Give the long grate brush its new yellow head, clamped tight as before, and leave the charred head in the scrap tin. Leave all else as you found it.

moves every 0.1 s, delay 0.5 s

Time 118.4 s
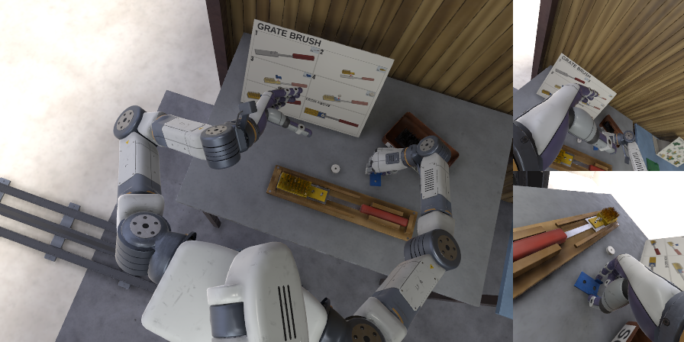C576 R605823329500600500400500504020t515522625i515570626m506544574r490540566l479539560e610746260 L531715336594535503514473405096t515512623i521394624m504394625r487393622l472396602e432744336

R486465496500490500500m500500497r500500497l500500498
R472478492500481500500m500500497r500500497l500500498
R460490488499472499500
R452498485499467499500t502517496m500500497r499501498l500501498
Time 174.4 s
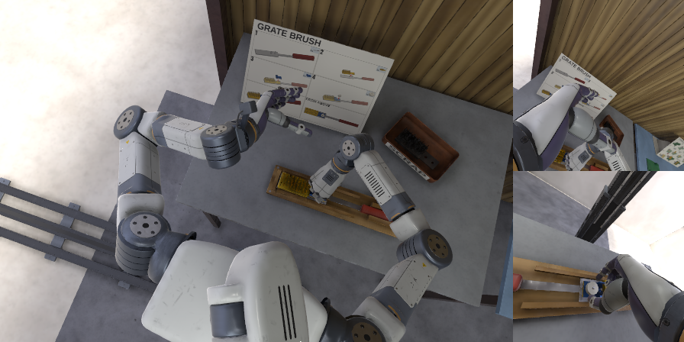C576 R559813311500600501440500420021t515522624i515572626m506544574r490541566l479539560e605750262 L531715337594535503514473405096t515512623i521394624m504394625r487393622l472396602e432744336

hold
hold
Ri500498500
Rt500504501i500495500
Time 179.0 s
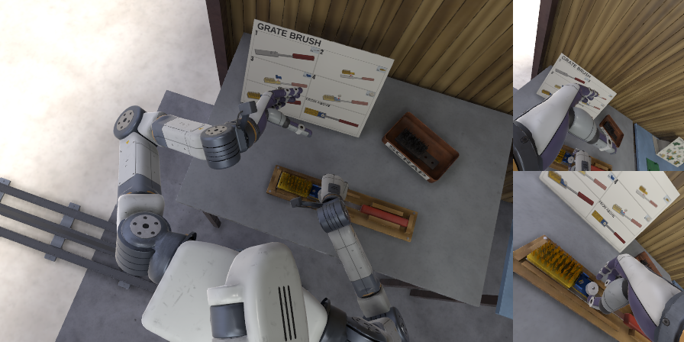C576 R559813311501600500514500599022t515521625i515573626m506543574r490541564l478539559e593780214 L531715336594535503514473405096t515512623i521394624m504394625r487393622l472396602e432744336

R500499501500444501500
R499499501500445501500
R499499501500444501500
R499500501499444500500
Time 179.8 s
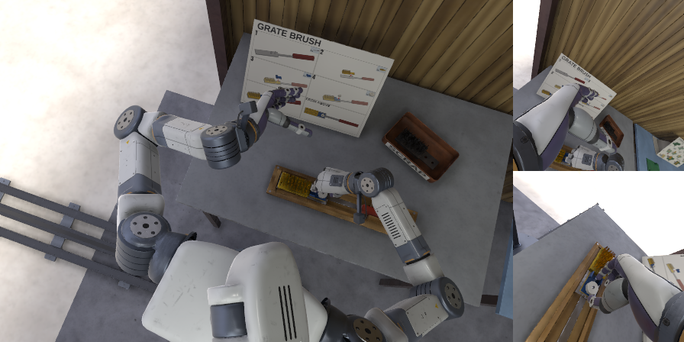C576 R559813311501600501401501516022t515521624i515573626m506543574r490540566l478539559e614759235 L531715336594535503514473405096t515512623i521394624m504394625r487393622l472396602e432744336

R500505500
R500504500
hold
hold
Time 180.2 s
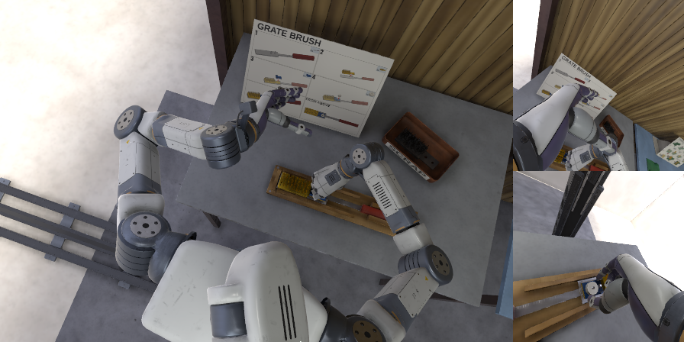C576 R559813311499600501416500446022t515521624i515573626m506543574r490540566l478539559e608756253 L531715337594535503514473405096t515512623i521394624m504394625r487393622l472396602e432744336

hold
Rt500505500i500494500
hold
Rt500505500i500493500
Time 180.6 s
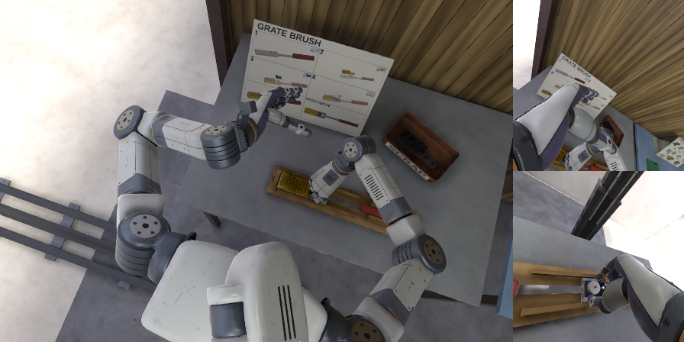C576 R559815311500600500426500432022t515522624i515573626m506543574r490540566l478539559e605755257 L531715336594535503514473405096t515512623i521394624m504394625r487393622l472396602e432744336

R500500500500501500500t500505500i500493500
R500500500500511500500t500504500i500498500
R500500500500524500500t500502500i500495499
R501500500501538500500t500507498i501490497m500500499r500500499l501500499
R501500499501547500500t502512496i502485495m500500497r500500497l501500497e518507459
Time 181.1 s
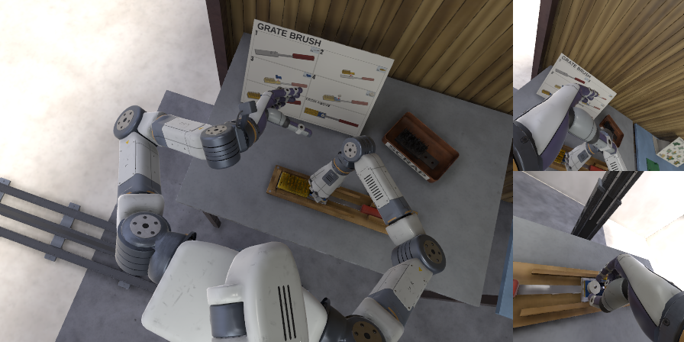C576 R559815311500600500426500432016t515525624i515569626m506543574r490540566l478539559e605755257 L531715336594535503514473405096t515512623i521394624m504394625r487393622l472396602e432744336

R501500499500551500500t503514496i503484495
R501501500500554500500t505511497i502488496m500500497r500500497l501500497
R502503500500553500500t502504499i501494498m500500497r500500497
R502504500501553500500t503505499i500493498m500500497r500500497l500500498
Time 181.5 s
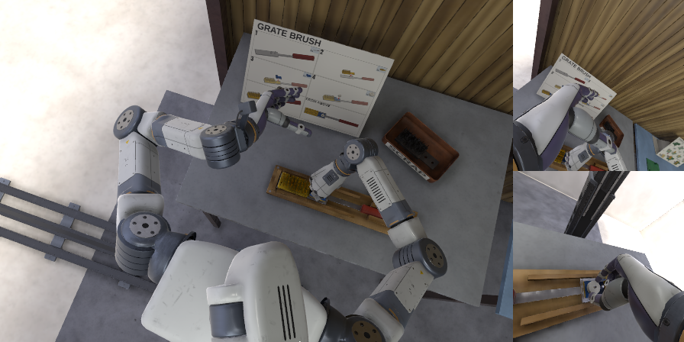C576 R559815311500600500417500444012t515527625i515566626m506543574r490540566l478539559e606756254 L531715337594535503514473405096t515512623i521394624m504394625r487393622l472396602e432744336

R503504500501554500500t503506498m500500497r500500497l500500498
R503504500501554500500t503508498i500491497m500500497l500501498
R502504500500553500500t504509498i501490497m500500497r500501498l500501498
R502504500500552499500m500500497r500501498
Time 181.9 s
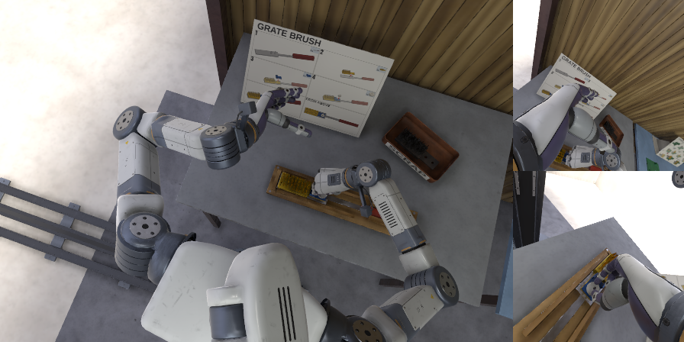C576 R559814311501600500401501511003t512533623i517559624m506543571r490540563l479539556e613759237 L531715336594535503514473405096t515512623i521394624m504394625r487393622l472396602e432744336

R502503499500545499500l500501499
R503503499500534499500m500501498r499501498l500501499
R503503499500520499500
hold
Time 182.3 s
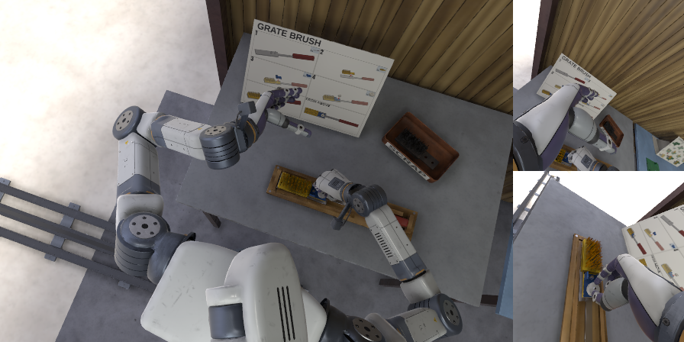C576 R559814311500600500434500575003t512533623i516559624m506543567r490540559l479540553e613763221 L531715336594535503514473405096t515512623i521394624m504394625r487393622l472396602e432744336

R502504499499502499500m500501499r500502499
hold
hold
Rt504507498i501492497m500500501
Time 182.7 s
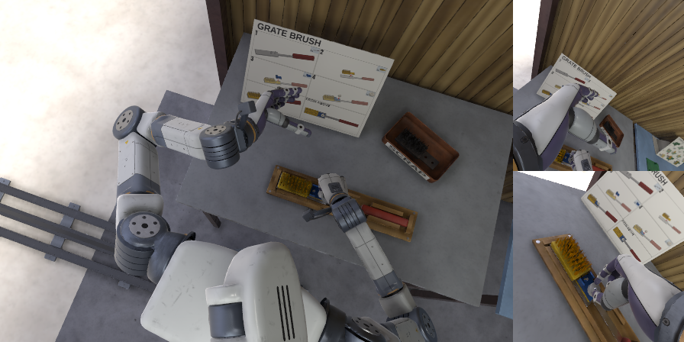C576 R558814311499600501489499599003t510533623i516559625m506544564r490541557l479541552e602774214 L531715336594535503514473405096t515512623i521394624m504394625r487393622l472396602e432744336

Rt504499499i500500499m500498504r500498503l500500502
Rt503491501i499510501m500499506r500499505l500499504
Rt503488501i499513501m500499506r500498506l500498505
R501504499499501499500t502487502i499515502l500499503
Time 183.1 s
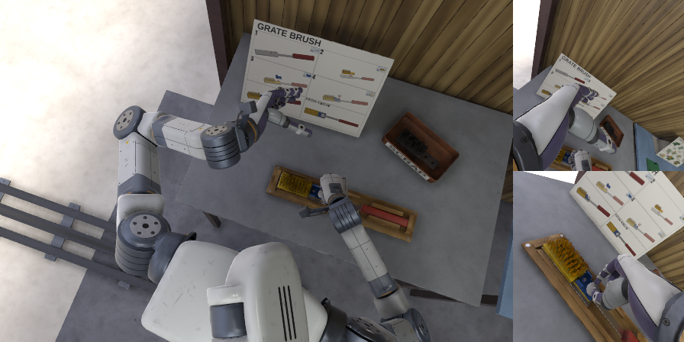C576 R559814311499600501497499600004t512533623i516559625m506545563r490543556l478541551e600775214 L531715336594535503514473405096t515512623i521394624m504394625r487393622l472396602e432744336

R500504500499502500500t501491501i499507500m500500502r500500502
R500503500500502500500t500498500i499501500m500500505r500500502l501500502
R500503500500502500500t500501500i500499500r500500502
Rm500500502r500500502
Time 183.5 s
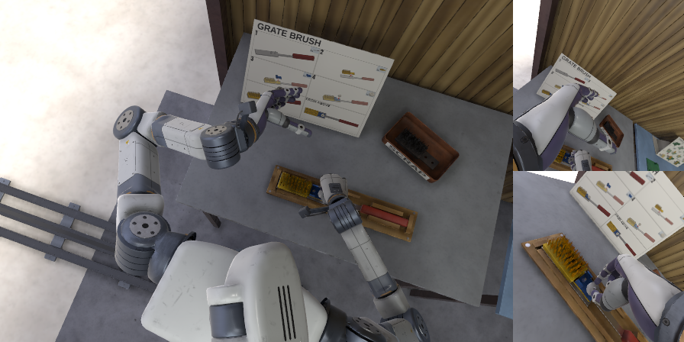C576 R559814311500600501497499600005t514532623i516560624m506544566r490541559l478541553e600775214 L531715336594535503514473405096t515512623i521394624m504394625r487393622l472396602e432744336

Rm500500501r500500502l500500502
hold
hold
Rt500505500i500495500
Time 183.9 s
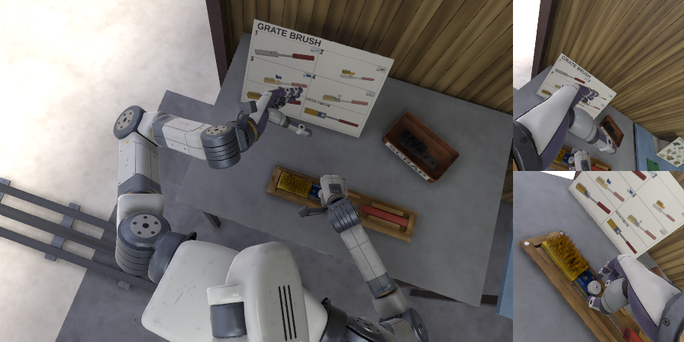C576 R559816311500600500499500600024t515519624i515573625m507543571r490541563l478540557e599776213 L531715336594535503514473405096t515512623i521394624m504394625r487393622l472396602e432744336

hold
Rt500505500i500495500
Rt500504500i500495500
Rt500504500i500495500
R500500500500501500500t500501500i500498500
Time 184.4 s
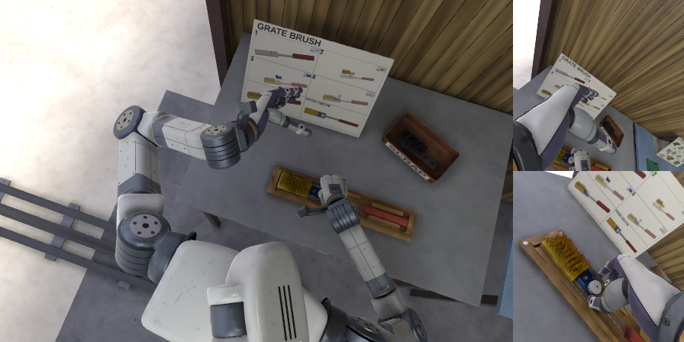C576 R559816311500600500500500600022t515521624i515573625m507543574r490541566l478540560e598776213 L531715336594535503514473405096t515512623i521394624m504394625r487393622l472396602e432744336

R500500500500507500500t500510497i501490497m500500498r500500499l501500499
R500500500500514500500t501520494i503481493m500500497r500500497l501500497
R499500500500522500500t502525491i504476490m500500497
R499500500500527499500i504477491m500500497r500500497l500500497
R500500500500528499500t505525491i504477491m500500497r500500497l500500498
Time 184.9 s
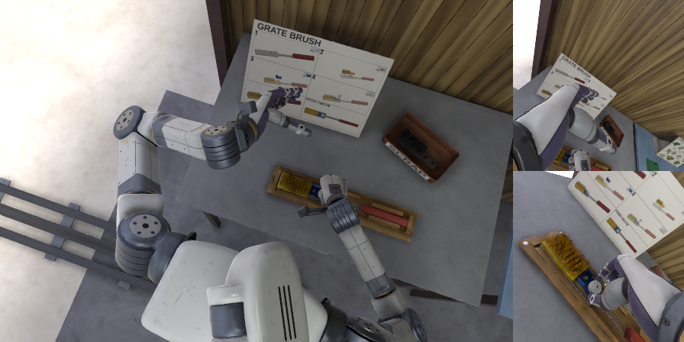C576 R559816311500600500500500600014t516526625i515567626m507543574r490541566l478540560e598776213 L531715336594535503514473405096t515512623i521394624m504394625r487393622l472396602e432744336

R500499500500527500500m500500497l500500498
R500499500500521500500t509525492m500500497r500500497l501501498
R500500500500515500500
R501499500500508499500t513524492m500500497r500501497l500501498
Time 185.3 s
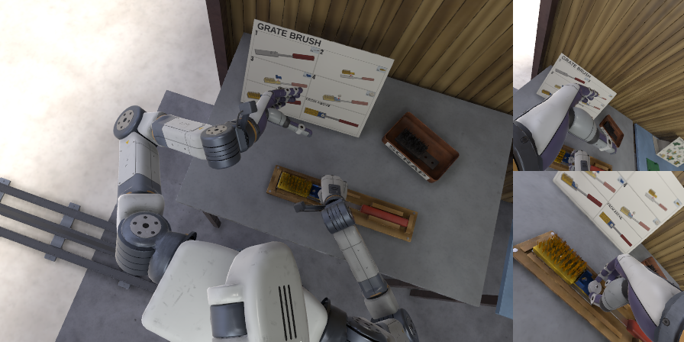C576 R559816311500600500518500598011t514528624i516564625m507543572r490541563l479540557e593780213 L531715336594535503514473405096t515512623i521394624m504394625r487393622l472396602e432744336

hold
Rt515525491m500500497r500501498l500500498
R500500499500501500500
hold
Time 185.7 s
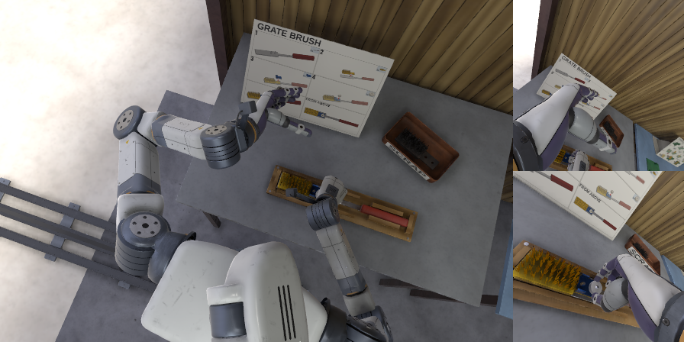C576 R559816311499600500551500586009t509529623i519564625m507543568r490540560l479540555e580785214 L531715336594535503514473405096t515512623i521394624m504394625r487393622l472396602e432744336

R500499500t515525491i500477491m500501499r499501499l500501499
hold
Rt513519494i501482494
Rt503507498i502494498r501500500l500499500
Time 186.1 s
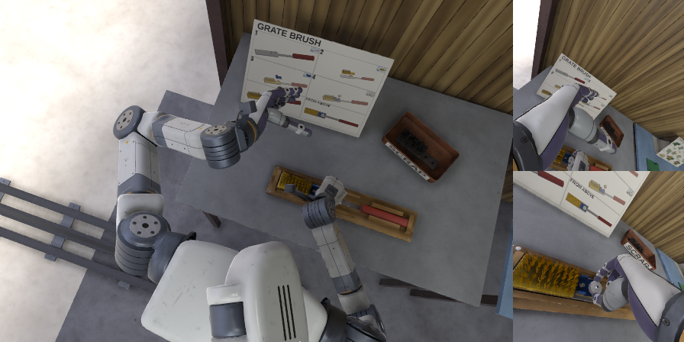C576 R559816311500600500557500582009t509529623i519563625m507543565r490541557l479541552e577786215 L531715336594535503514473405096t515512623i521394624m504394625r487393622l472396602e432744336

Rt498500500i503501500m500499501r501499501
R499500500t497498500i502503500
R499499500500499500500t499496499i501504500
R500497500500491500500t502493500i499507500m500500505r500499504l501498502
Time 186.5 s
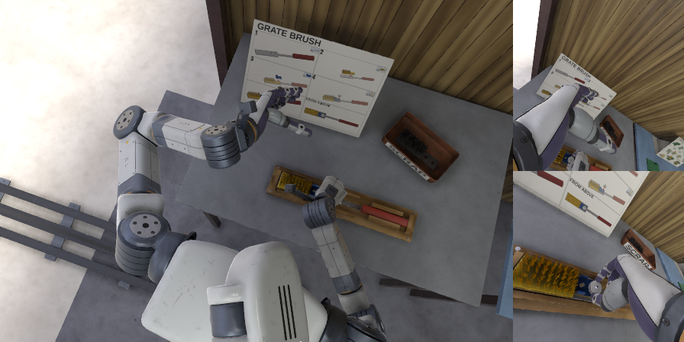C576 R559816311500600500557500582010t511529624i515564625m507544563r490542556l478542551e577786215 L531715337594535503514473405096t515512623i521394624m504394625r487393622l472396602e432744336

R500494500500482500500t504495500i498505500m500500506l501499505
R501494500500471500500t504497501i497502500m500500506r499499503
R501496500500465500500i498500500m499500506r499501504l500500503
R501500500500467500500t502500500r499500504l500500502
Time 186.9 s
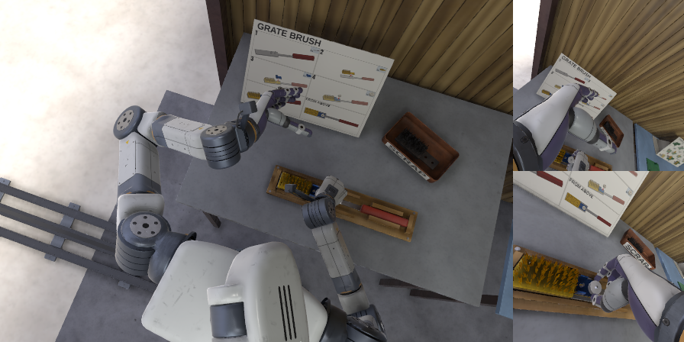C576 R559816311500600500558500582014t509526624i518567625m507543564r491541557l478541551e577786215 L531715336594535503514473405096t515512623i521394624m504394625r487393622l472396602e432744336

R500504499500475501500t501501500r500500504l500500502
R500506499500485501500l500500502
R500506500l500500502
R500504500500499500500
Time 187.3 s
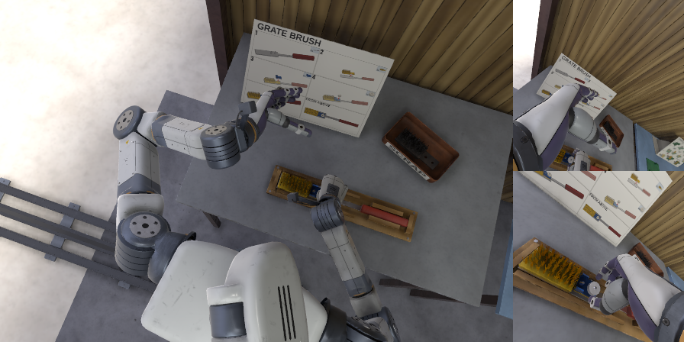C576 R559814311500600500531500595022t513521624i516572625m507543570r490540561l479539556e585783214 L531715336594535503514473405096t515512623i521394624m504394625r487393622l472396602e432744336

hold
R500500500
hold
hold
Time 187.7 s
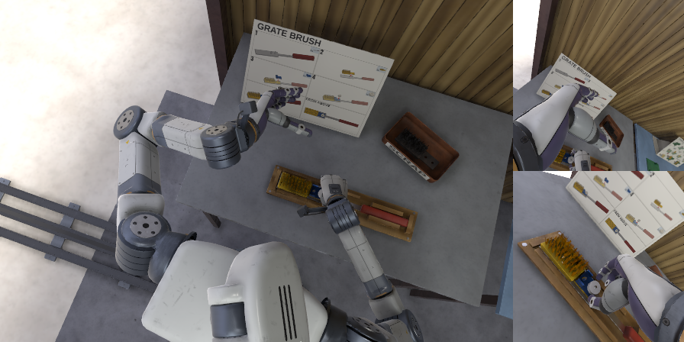C576 R559815311500600500501500600021t515521624i515572625m506543573r490540565l478539558e597777213 L531715336594535503514473405096t515512623i521394624m504394625r487393622l472396602e432744336

Rt501504500i500496500
hold
Rt500504500i499496500
Rt500504500i500496500
Rt500501500i500496500
R500500500500501500500t500498500i500495500
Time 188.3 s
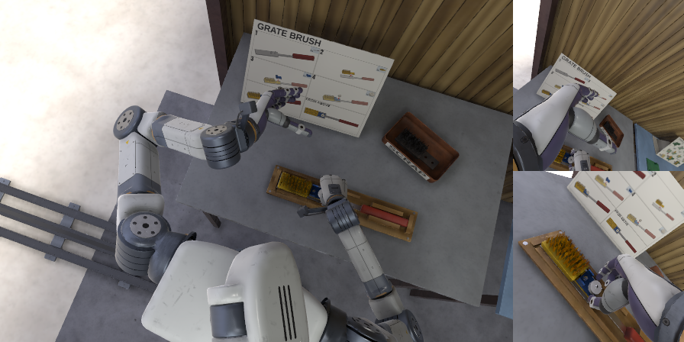C576 R559816311500600500501500600021t515522624i515572625m506543573r490540566l478539559e597777212 L531715336594535503514473405096t515512623i521394624m504394625r487393622l472396602e432744336

R500500500500505500500t500505499i500495499
R500500500500510500500t501516496i502487496m500500498r500500498l501500498
R500500499500516500500t502524493i503478492m500500497r500500497
R500500500500520500500t503525492i504476491r500500497l501500497
R499500500500521500500t503525492i504476491m500500497r500500497e478512503
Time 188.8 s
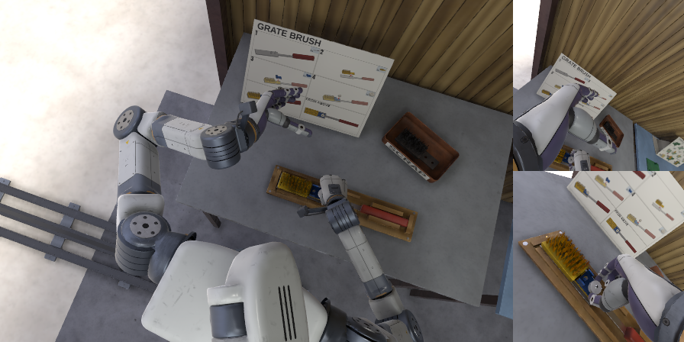C576 R559816311500600500501500600015t515525624i515567626m506543573r490540566l478539559e597777212 L531715336594535503514473405096t515512623i521394624m504394625r487393622l472396602e432744336

R500500500500519500500m500500497r500500497l501500498
R500500500500515500500t506525492m500500497r500500497l500500498
R500500500500511500500m500500497r500500497l500500498
R500500499499507499500
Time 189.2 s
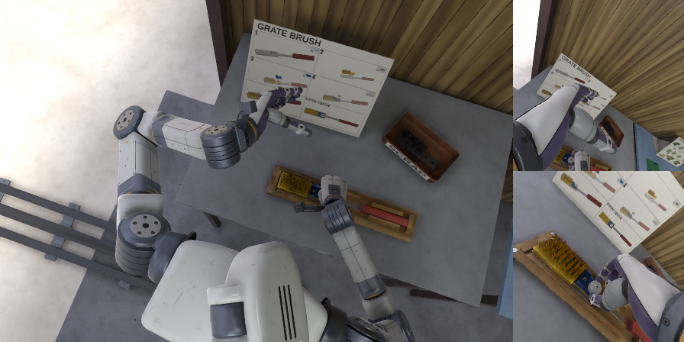C576 R559816311500600500517500598012t514528624i515565625m506543571r490540563l479539557e592780212 L531715336594535503514473405096t515512623i521394624m504394625r487393622l472396602e432744336

Rt510525492m500500497r500501497l500501498
R500500500500500500500
hold
R500500500500500500500t511525491m500501498r499501499l500501499
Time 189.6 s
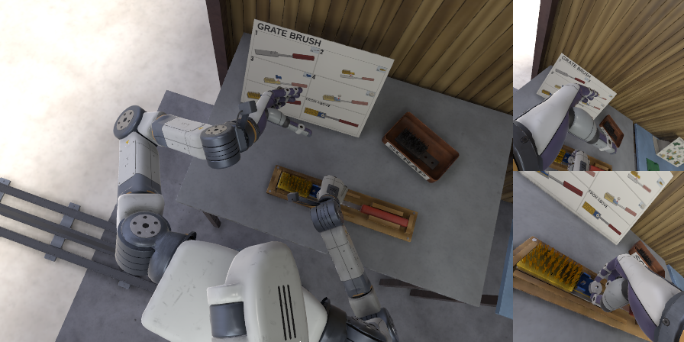C576 R559816311500600501541500591010t511528624i517564625m506543568r490540560l479539554e584784213 L531715337594535503514473405096t515512623i521394624m504394625r487393622l472396602e432744336

R500500500t506513497i501488497m500501499r500501500
Rt499500500i500499500m500500501r500500501l500500501
Rt499498500i500502500r500499501l500499501
Rt500496500i500504500
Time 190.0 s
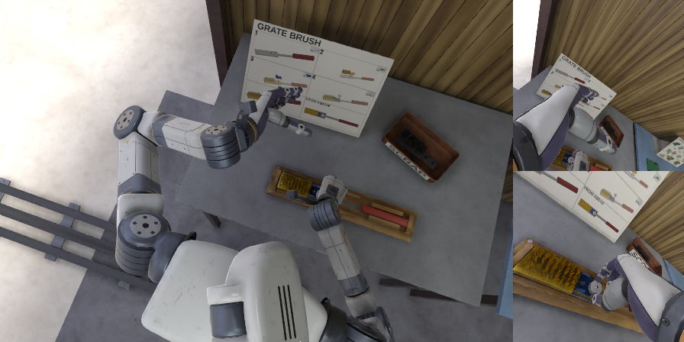C576 R559816311500600500544500590010t511528624i517564625m506543564r490541557l479540552e582785214 L531715336594535503514473405096t515512623i521394624m504394625r487393622l472396602e432744336

Rt502489500i500510500m500499503r500500502l500500501
Rt504488500i499513500m500500506r500500504l500500502
R500495500t503492500i498508500m500500506r500499504l501498503
R500486500t502497500m500500505r500498503l501498503
R500476497502500500500t501500500m500500504r500499503l501499503
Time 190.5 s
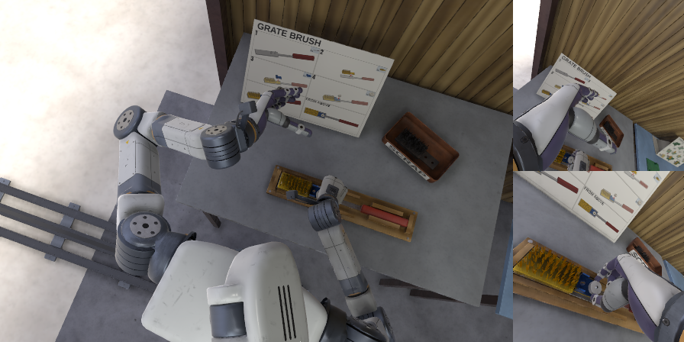C576 R559816311500600500544500590014t510526624i517566625m506544565r490541558l478540553e582785214 L531715336594535503514473405096t515512623i521394624m504394625r487393622l472396602e432744336

R499468492506500500500t501500500
R499465481515500499500l500500502
R498465468525500498500r500501501e511489441
R497467459532501497500r500501501l500500502e511480419
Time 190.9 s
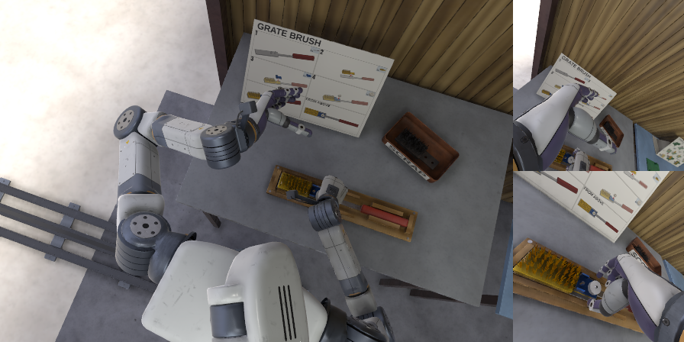C576 R559815311500600500544500590031t513515624i516578625m506543571r490540562l478539555e582785214 L531715336594535503514473405096t515512623i521394624m504394625r487393622l472396602e432744336

R496467455536501497500r500501501e506470410
R496470458535500497500r500500501e498464414
R495475463531499497500r500500501
R495478468528499498500
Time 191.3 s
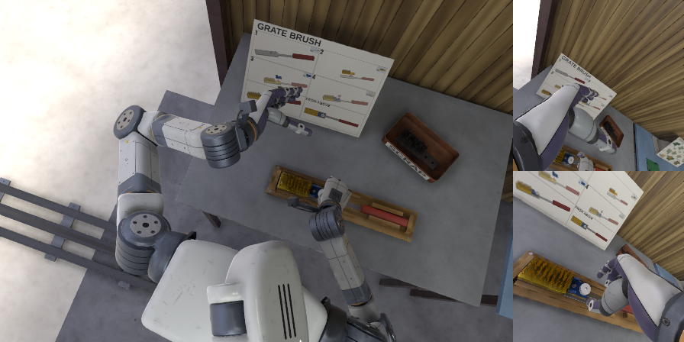C576 R559802306501599514544487589031t514515624i515578625m506543574r490539564l479539558e583784209 L531715337594535503514472405096t515512623i521394624m504394625r487393622l472396602e432744336

R495482473523499498500
R496487477519499498500
R498492485513499499500
R499497493507499500500
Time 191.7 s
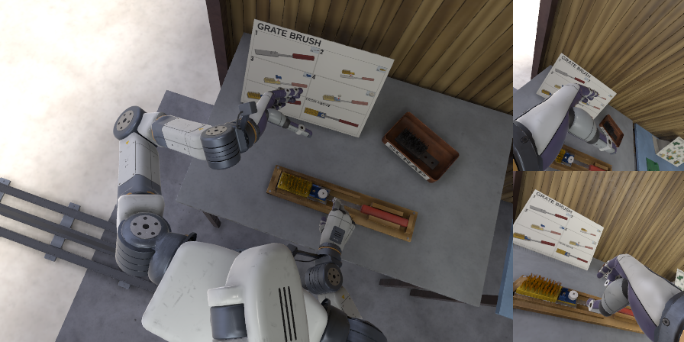C576 R558788291505581558544446572031t514515624i515578625m506543574r490540566l479539560e586774176 L531715336594535503513473405096t515512623i521394624m504394625r487393622l472396602e432744336

hold
hold
hold
hold
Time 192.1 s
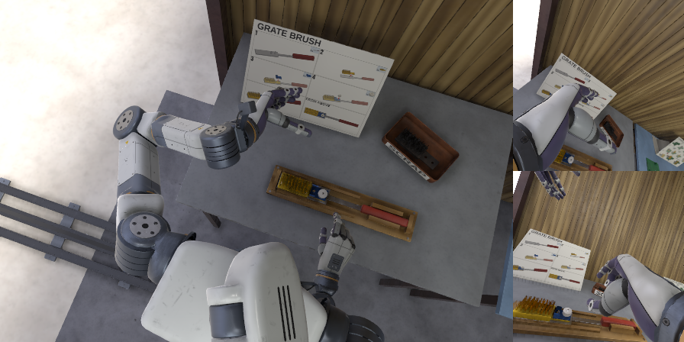C576 R557780281506560580542426552031t514515624i515578625m506543574r490540566l479539560e582762157 L531715336594535503514473405096t515512623i521394624m504394625r487393622l472396602e432744336

hold
hold
hold
hold
hold
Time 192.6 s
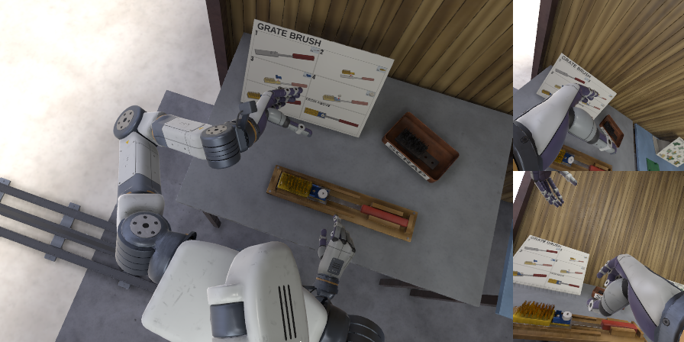C576 R556780280506557582541424550031t514515624i515578625m506543574r490540566l479539560e583760156 L531715336594535503514473405096t515512623i521394624m504394625r487393622l472396602e432744336

hold
hold
hold
hold
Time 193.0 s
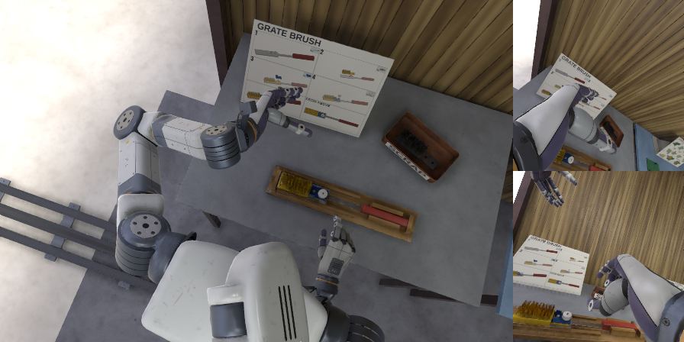C576 R556780280506557582541424550031t514515624i515578625m506543574r490540566l479539560e583760156 L531715336594535503514473405096t515512623i521394624m504394625r487393622l472396602e432744336

hold
hold
hold
hold
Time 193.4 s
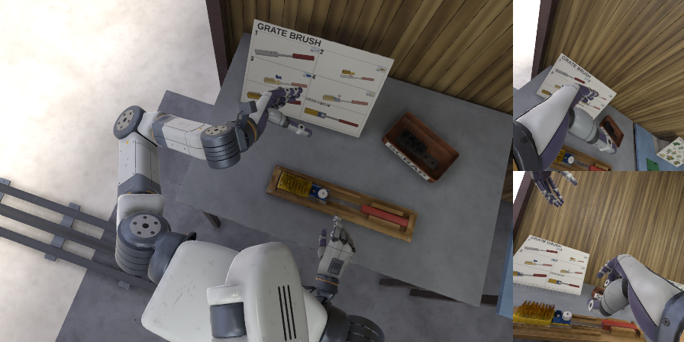C576 R556780280506557582541424550031t514515624i515578625m506543574r490540566l479539560e583760156 L531715336594535503514473405096t515512623i521394624m504394625r487393622l472396602e432744336

done
